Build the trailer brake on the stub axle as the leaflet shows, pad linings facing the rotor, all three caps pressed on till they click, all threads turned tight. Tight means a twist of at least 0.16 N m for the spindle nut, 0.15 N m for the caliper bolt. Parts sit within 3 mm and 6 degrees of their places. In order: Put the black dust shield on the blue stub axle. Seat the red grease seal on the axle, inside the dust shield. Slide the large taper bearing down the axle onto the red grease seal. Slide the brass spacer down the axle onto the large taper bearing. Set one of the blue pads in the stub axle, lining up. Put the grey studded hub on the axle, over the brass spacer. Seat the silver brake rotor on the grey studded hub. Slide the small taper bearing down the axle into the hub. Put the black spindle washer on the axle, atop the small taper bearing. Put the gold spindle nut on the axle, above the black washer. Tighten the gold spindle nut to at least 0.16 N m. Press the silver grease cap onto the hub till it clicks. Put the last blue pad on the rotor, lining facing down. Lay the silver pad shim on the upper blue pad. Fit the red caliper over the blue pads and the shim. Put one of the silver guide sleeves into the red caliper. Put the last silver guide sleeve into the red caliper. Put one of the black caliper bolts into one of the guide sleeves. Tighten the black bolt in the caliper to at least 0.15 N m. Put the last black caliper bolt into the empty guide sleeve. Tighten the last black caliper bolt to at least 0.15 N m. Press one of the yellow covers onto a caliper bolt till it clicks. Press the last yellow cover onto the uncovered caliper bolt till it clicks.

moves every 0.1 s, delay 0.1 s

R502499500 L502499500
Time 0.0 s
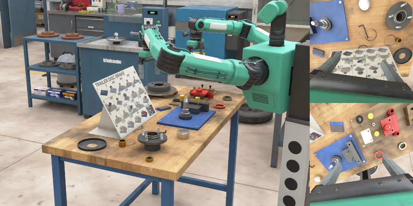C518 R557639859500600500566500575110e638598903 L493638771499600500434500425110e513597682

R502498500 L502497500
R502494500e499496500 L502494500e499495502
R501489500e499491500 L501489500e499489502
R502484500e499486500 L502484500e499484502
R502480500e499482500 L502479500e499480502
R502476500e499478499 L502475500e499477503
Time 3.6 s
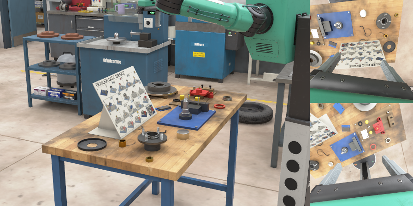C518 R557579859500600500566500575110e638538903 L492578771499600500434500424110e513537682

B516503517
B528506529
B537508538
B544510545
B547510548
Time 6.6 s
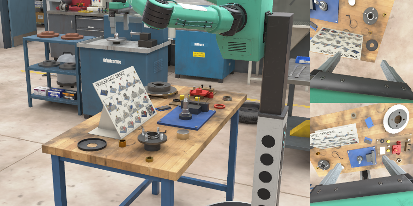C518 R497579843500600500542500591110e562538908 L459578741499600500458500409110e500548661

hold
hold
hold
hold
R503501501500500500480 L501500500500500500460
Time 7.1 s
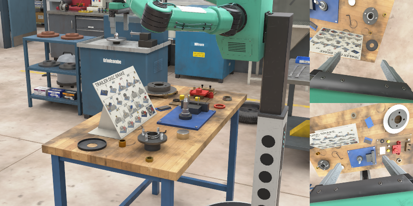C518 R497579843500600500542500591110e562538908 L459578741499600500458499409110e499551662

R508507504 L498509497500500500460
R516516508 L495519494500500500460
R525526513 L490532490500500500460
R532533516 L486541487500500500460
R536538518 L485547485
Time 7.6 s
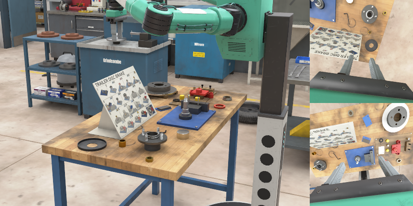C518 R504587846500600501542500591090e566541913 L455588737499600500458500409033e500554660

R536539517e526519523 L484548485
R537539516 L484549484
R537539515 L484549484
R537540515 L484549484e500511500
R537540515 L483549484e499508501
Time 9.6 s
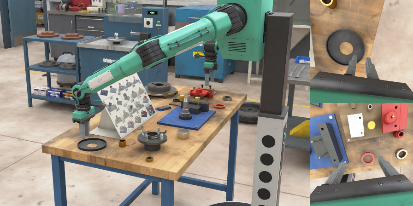C518 R582673863500600501543499590090e626582936 L419693706500600500456500410024e494589675

R535541497e513518496 L500519499
R530540497e507518495 L501509500
R523538497e501517496
R512530498500501501500e496514496
R505522499
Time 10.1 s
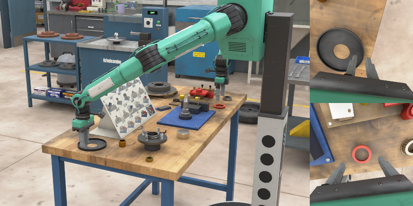C518 R597694861500600501543499590090e632592933 L418700706500600500456500410024e493595680

R501511500
hold
hold
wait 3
R501499500 L502498500
hold
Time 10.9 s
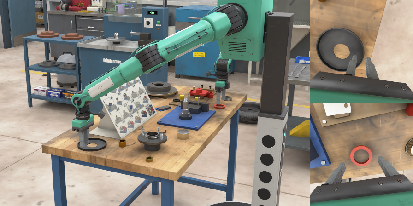C518 R597698861499600501544499590090e631595932 L418700706500600500456500410024e493595680

R502499500
hold
L501498500
L501499499
L501504497
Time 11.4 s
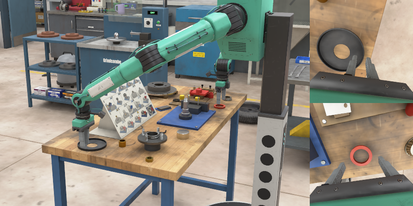C518 R597698861499600501544499590090e631595932 L418700706500600500456500410024e493595680

L501510495
L501513496
L501512498499499500500
L501507500
L501501501500500501500
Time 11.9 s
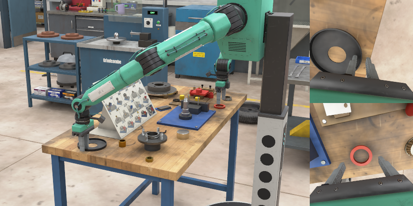C518 R597698861499600501544499590090e631595932 L418705704500600499457499410024e493598683

L502499500
L502498500500500500476
hold
hold
L501499500
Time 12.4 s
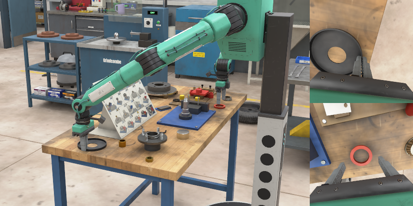C518 R597698861499600501544499590090e631595932 L418706704500600499457499410003e493599683

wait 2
L501488500
L502476500
L502460500
L505449501
L507443502e505468475
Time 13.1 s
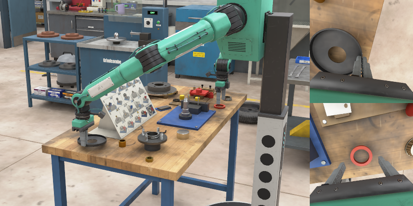C518 R597698861499600501544499590090e631595932 L418697704499600499457499410003e494593678

L510443503e508469475
L514445504e510472476
L518446506e513476476
L524448507e515477476
L531452509
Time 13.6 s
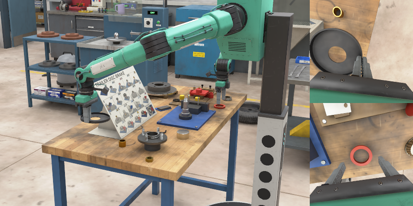C518 R597698861499600501544499590090e631595932 L424669705499600499457498410003e499578663

L537457510
L542464512
L547471513
L551479514
L553484515
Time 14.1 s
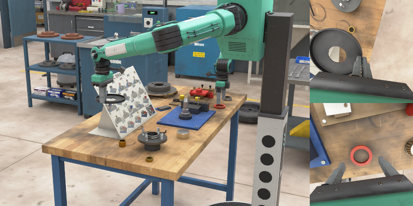C518 R597698861499600501544499590090e631595932 L444650710499600499457498410003e510569650

L553488516
L553491519
L553493521500501499500
L552495524
L550496527
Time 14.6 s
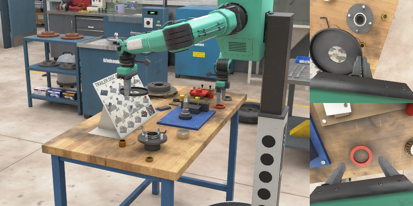C518 R597698861499600501544499590090e631595932 L471644719499600499457498410003e519567643

L548498530
L546501533e485503511
L544503536500500500500
L541504538
L539507541
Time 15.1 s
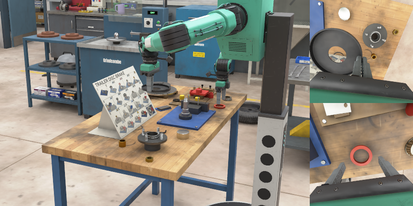C518 R597698861499600501544499590090e631595932 L495644734498600499457498410003e513569647

L536509543
L533510544
L531511545e465522549
L530513546e467523556
L529513547e471524559
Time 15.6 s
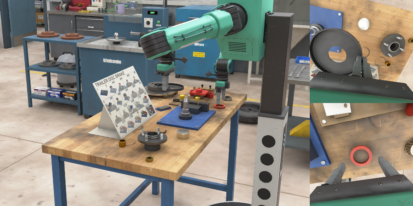C518 R597698861499600501544499590090e631595932 L513650756499600499457498410003e496580668

L528514546e477526560
L528515546e483528561
L527517544e489527559
L527519542
L522522534
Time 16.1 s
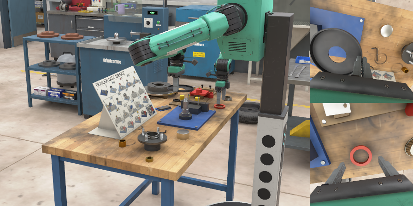C518 R597698862499600501544499590090e631595932 L528658780499600498457498410003e485594701

L516523524
L508520511
L503516502
L501509498
hold
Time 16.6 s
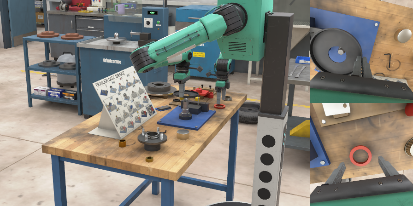C518 R597698862499600501544500590090e631595932 L535670791499600499457498410003e486604715

hold
hold
hold
hold
L500499498501500500500
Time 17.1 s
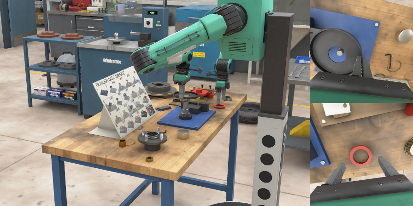C518 R597698862499600501544500590090e631595932 L535671791499600499457499410003e486604714

hold
hold
hold
L501507499
L501516499
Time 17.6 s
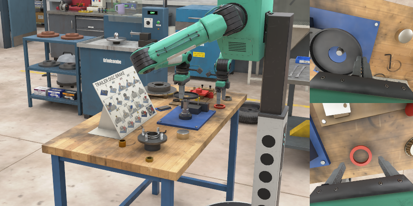C518 R597698862499600501544500590090e631595932 L534671791499600499457499410003e486604714

L501523498502500499500
L501526498e505508496
L501528498502500499500
L501526499
L501522499502500500500
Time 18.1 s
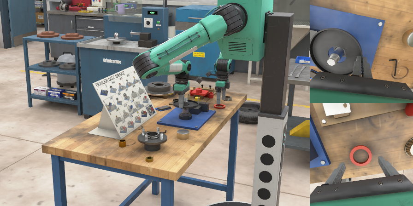C518 R597698862499600501544500590090e631595932 L535685791500600501457501410003e489609713

L501517499502500500500
L501508499
hold
hold
L500503498501500499500
L500508498
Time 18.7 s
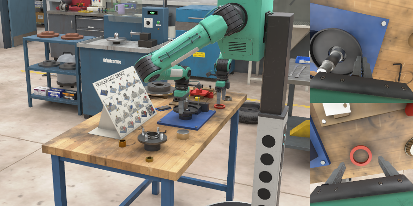C518 R597698862499600501544500590090e631595932 L535691791500600502457502410003e491613712

L500511498
L501509499
L501509499
L501509499
L501506499e500500503
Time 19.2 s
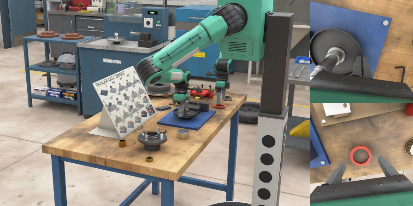C518 R597698862499600501544500590090e631595932 L534696791501600502457502410003e493615711

hold
hold
L500501499499500500515
hold
L501500499500500500500
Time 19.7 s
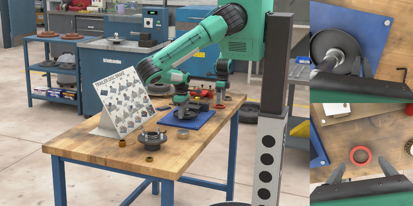C518 R597698862499600501544500590090e631595932 L534698791501600502457502410017e493615712

hold
R500500499 L501499499
R497506500500499499500 L500491499
R495513501 L499482498
R496516501 L495476494
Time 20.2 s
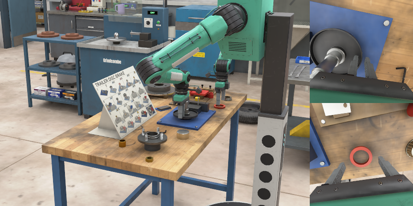C518 R597700862500600501543499590090e630595932 L534696791501600502457502410018e492615712

R500515500500500500460 L489477487
R501509499500500500460 L478483475
R501503499500500500460 L468489465500500500536e496473460
R500499498500500500460 L463493460e499471456
R500499498500500500490 L461496459e504473456
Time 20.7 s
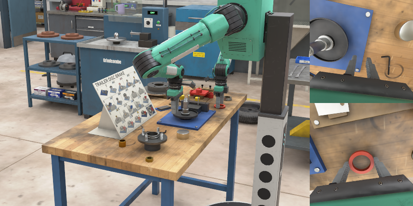C518 R596705862500600500543499590065e628598931 L523687780501600502457502410037e490605700

R500499499500500500490 L461498458e508475457
R501499500500500500490 L461499459e509475460
L462500459499500501500
L461499459
R501499499 L462499460
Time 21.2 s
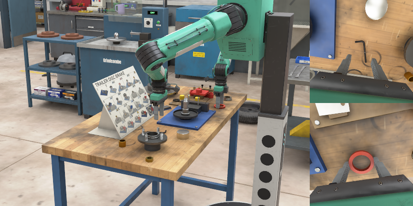C518 R596705862500600500543500590065e628598931 L503686759500600501456502410054e493592677

L462499459
L462499459e512482476
L462499459e510483481
L462500460
L462500461
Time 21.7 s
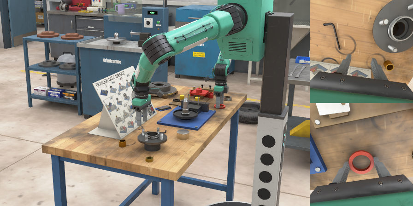C518 R596705862501600500543499590065e628598931 L482686738500600501456501410054e500583663

L462502461
L463504461
L469510466
L476514473
L486517485
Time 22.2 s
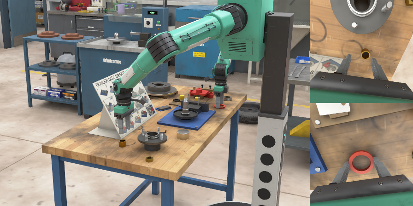C518 R596705862500600500543499590065e628598931 L463690719500600501456501410054e504580657

L495516495e494505508
L501510500499500501500
hold
hold
hold
